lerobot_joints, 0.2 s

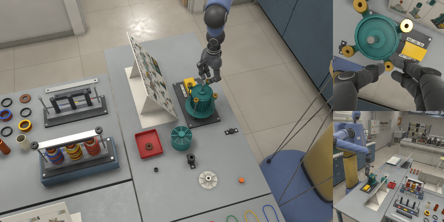R joints 99 62 -120 122 -69 -8 -142, 583 -393 202, 0 0 -100, 33 -95 0, 13, tips 0 -18 176, 15 17 178, -15 17 178. Torso joints 886. Base. Camera 1033 484 1357, -15 -54 -83, -96 27 0
{"j1.pos": 98.8, "j2.pos": 62.4, "j3.pos": -119.5, "j4.pos": 121.7, "j5.pos": -69.4, "j6.pos": -7.9, "j7.pos": -142.2, "grip.pos": 8, "thumb_x.pos": 0.0, "thumb_y.pos": -18.0, "thumb_z.pos": 176.3, "index_x.pos": 15.2, "index_y.pos": 17.3, "index_z.pos": 177.8, "middle_x.pos": -15.2, "middle_y.pos": 16.9, "middle_z.pos": 178.1, "t1.pos": 886.4, "forward.pos": 0.0, "left.pos": 0.0, "turn_left.pos": 0.0}

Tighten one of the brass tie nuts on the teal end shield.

{"j1.pos": 99.4, "j2.pos": 62.0, "j3.pos": -120.9, "j4.pos": 121.4, "j5.pos": -68.6, "j6.pos": -7.9, "j7.pos": -162.8, "grip.pos": 8, "thumb_x.pos": 0.0, "thumb_y.pos": -18.8, "thumb_z.pos": 176.8, "index_x.pos": 15.2, "index_y.pos": 17.6, "index_z.pos": 178.0, "middle_x.pos": -15.2, "middle_y.pos": 17.2, "middle_z.pos": 178.1, "t1.pos": 888.4, "forward.pos": 0.0, "left.pos": 0.0, "turn_left.pos": 0.0}
